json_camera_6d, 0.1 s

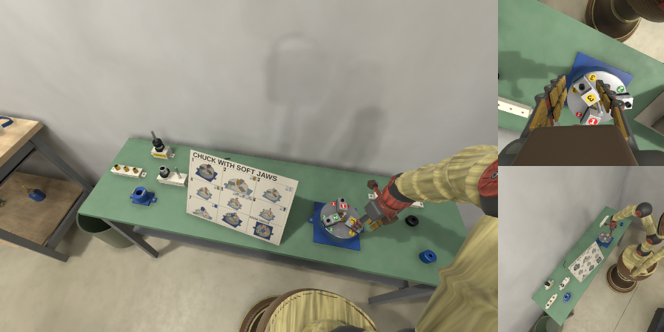R 422 220 826, 0 59 81, -97 20 -14, 60. Base. Camera 922, 0 -59 -81
{"arm": {"position": [0.422, 0.220, 0.826], "rotation": [0.245, 0.786, -0.567, -0.969, 0.198, -0.145], "gripper": 0.060}, "base": [0.000, 0.000, 0.000]}

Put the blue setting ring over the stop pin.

{"arm": {"position": [0.449, 0.217, 0.806], "rotation": [0.246, 0.786, -0.567, -0.969, 0.198, -0.145], "gripper": 0.060}, "base": [0.000, 0.000, 0.000]}
